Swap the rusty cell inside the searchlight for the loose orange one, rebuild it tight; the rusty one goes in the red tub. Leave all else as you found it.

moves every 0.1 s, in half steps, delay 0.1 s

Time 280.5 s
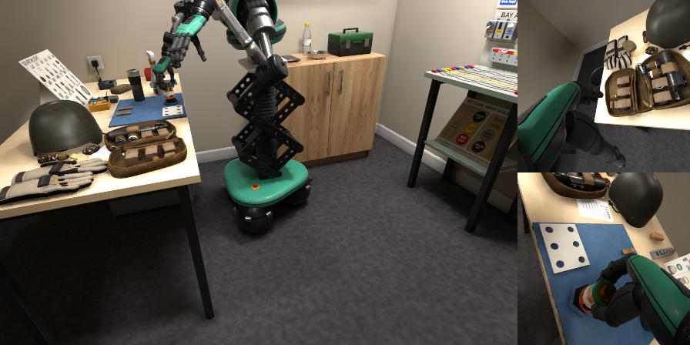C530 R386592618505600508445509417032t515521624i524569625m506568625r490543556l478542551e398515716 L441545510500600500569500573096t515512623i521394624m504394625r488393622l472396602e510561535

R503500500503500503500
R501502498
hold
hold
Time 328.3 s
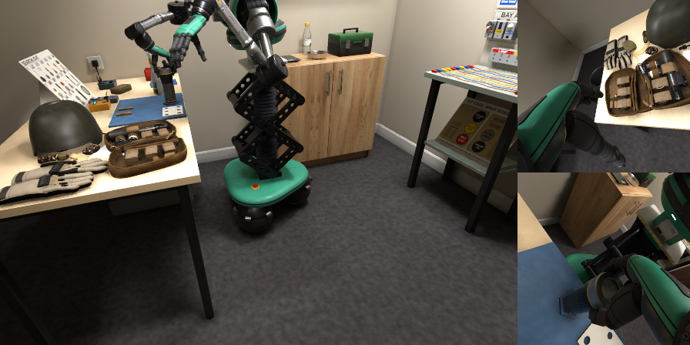C530 R386576618500600500584500554053t515513624i524581625m507581625r490540563l479539556e399515676 L441545509500600500569500573096t515512623i521394624m504394625r488393622l472396602e510562535

R500500506500618500500r500500497l500500498e480506589
R500500506498620499500t502522497i499489499r500500497l500500498
R500500506498622499500e489498615
R502500504498622499500t504523497m499488498r500501497l500501498
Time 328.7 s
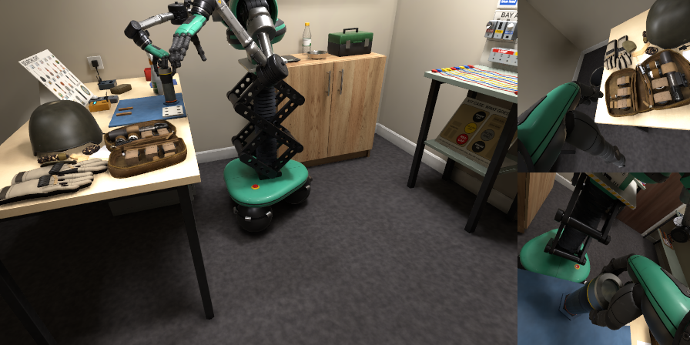C530 R386576619499600500597501476052t514513624i524580625m507580625r490540560l479540554e395516695 L441545510500600500569500573096t515512623i521394624m504394625r488393622l472396602e510561535

R502500504498622499500e506484620
R503500503498620499500
R503500503498620499500t503523496r499501498l500501498e522456596
R504500501498614499500e523434565
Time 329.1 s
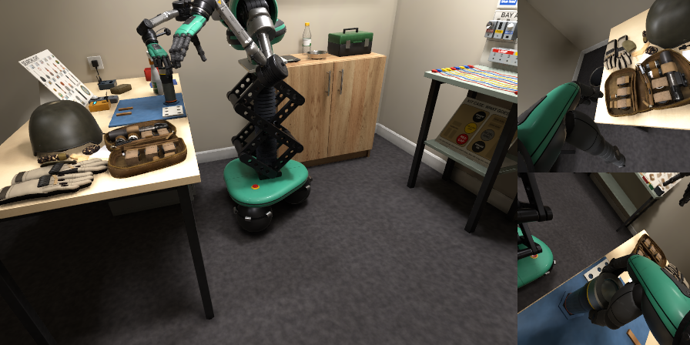C530 R386576619500600501547501412052t515513625i524580625m506580625r490541557l478541552e398511716 L441545510500600500569500573096t515512623i521394624m504394625r488393622l472396602e510562535

R504500501497594500500
R506500500497574500500r500502499e518424513
R503500500498566499500
R504500501501564498500e515430483
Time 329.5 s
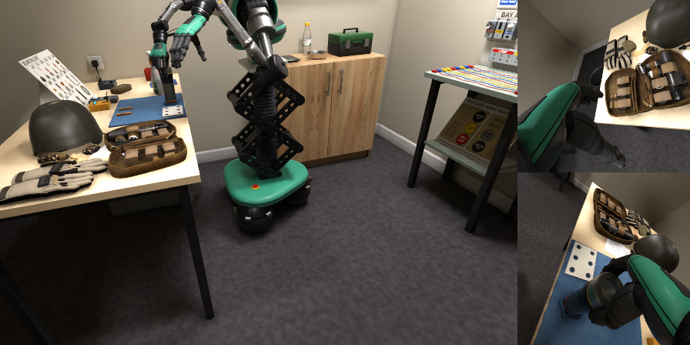C530 R386576619500600500491500400052t515513625i524580625m506581626r490543556l478542551e401496720 L441545510500600500569500573096t515512623i521394624m504394625r488393622l472396602e510561536

R506500500501562498500e506468490
R506500500500560500500e497510503
R503502500500562500500e488538505
R503502500500578500500e484552491
